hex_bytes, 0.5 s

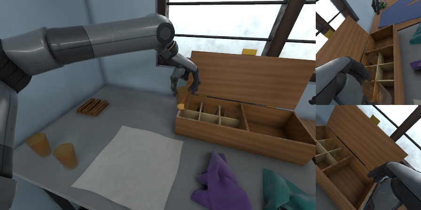R 447 212 274, 0 100 -1, 13 1 99, 96, tips 17 -13 122, 29 106 123, 6 107 125, -18 107 121. L 93 239 444, -1 100 -1, -96 -1 -27, 47, tips 17 -14 123, 26 -79 124, 6 -77 124, -14 -42 56. Base. Head 17 34. Camera 439, 0 56 83, 100 0 0

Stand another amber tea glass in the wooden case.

80080080080080080000080080080080080080080080080080080080096940284381C7F1948A9E800800800800800800800800800800800800800800800800800
